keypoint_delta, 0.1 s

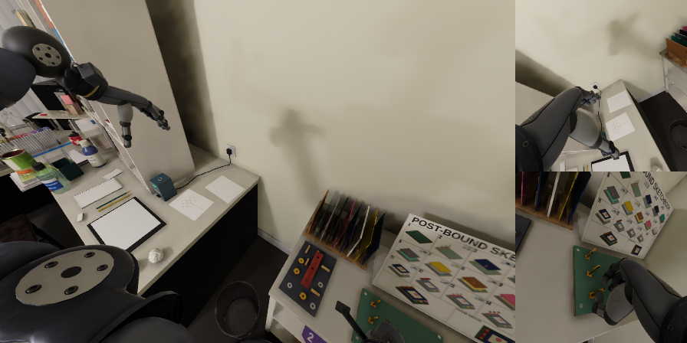R 341 701 77, 9 100 4, 91 -10 41, 6, tips 18 32 107, 18 62 108, 6 45 70, -10 40 64, -21 39 57. L -308 227 438, 0 100 0, -48 0 -88, 96, tips 15 12 123, 21 -106 124, 4 -106 125, -13 -107 122, -28 -104 102. Base. Camera 740, 0 64 77, 100 0 0

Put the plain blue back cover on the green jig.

R500497500504500502496501498i500500500m500500501r500500502l500500502 L500500500
